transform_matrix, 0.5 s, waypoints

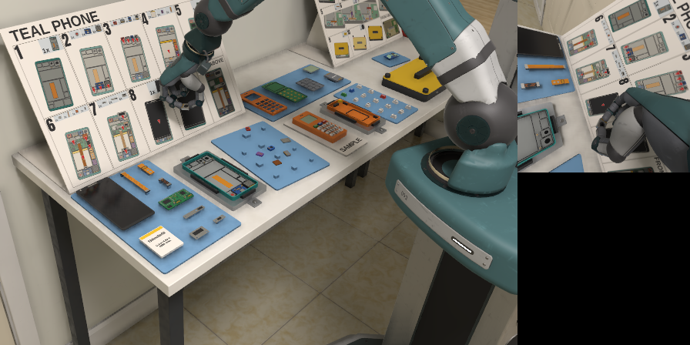R 336 -528 912, -27 4 -96, 69 -69 -22, 6, tips 17 32 107, 18 61 109, 6 44 64. Base. Camera 746 467 1507, -43 -70 -58, -87 48 7
matrix: 0.673 0.690 -0.268 0.336 0.723 -0.690 0.037 -0.528 -0.160 -0.219 -0.963 0.912; gripper: 0.006; thumb: 0.017 0.032 0.107; index: 0.018 0.061 0.109; middle: 0.006 0.044 0.064
base: 0.000 0.000 0.000

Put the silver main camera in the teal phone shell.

matrix: 0.375 0.818 -0.437 0.335 0.906 -0.424 -0.017 -0.520 -0.199 -0.389 -0.899 0.905; gripper: 0.000; thumb: 0.016 0.034 0.105; index: 0.019 0.056 0.106
